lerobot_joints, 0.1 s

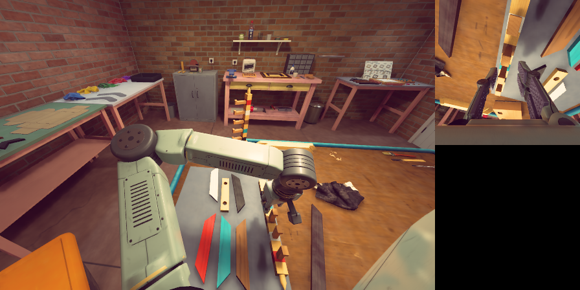R joints -4 107 77 135 85 85 66, 396 -348 118, 19 -20 -96, 36 93 -13, 40. Torso joints 612. Base. Head -29 36. Camera 233 -42 577, 71 -39 -58, -48 -88 0
{"j1.pos": -3.8, "j2.pos": 107.2, "j3.pos": 77.4, "j4.pos": 135.4, "j5.pos": 85.5, "j6.pos": 85.5, "j7.pos": 66.2, "grip.pos": 33, "t1.pos": 611.5, "forward.pos": 0.0, "left.pos": 0.0, "turn_left.pos": 0.0, "pan.pos": -28.5, "tilt.pos": 35.6}

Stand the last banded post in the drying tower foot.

{"j1.pos": -0.6, "j2.pos": 108.7, "j3.pos": 80.2, "j4.pos": 135.3, "j5.pos": 88.1, "j6.pos": 86.2, "j7.pos": 71.1, "grip.pos": 33, "t1.pos": 611.5, "forward.pos": 0.0, "left.pos": 0.0, "turn_left.pos": 0.0, "pan.pos": -28.4, "tilt.pos": 35.6}
